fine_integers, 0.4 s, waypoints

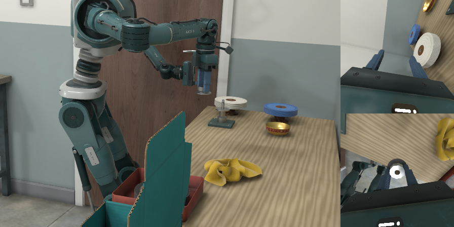R 433 -293 223, 1 0 -100, 39 -92 0, 36. L 482 237 171, 96 -27 0, 0 0 -100, 70. Base. Camera 346 -1911 559, -2 97 -26, 100 3 4
43251,-29271,22333,30774,6234,87,3630,48246,23705,17143,-10684,14018,-14063,6979,0,0,0

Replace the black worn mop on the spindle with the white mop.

43237,-29260,22407,30772,6236,91,0,48486,23786,13200,-10684,14016,-14067,4979,2,-2,-1
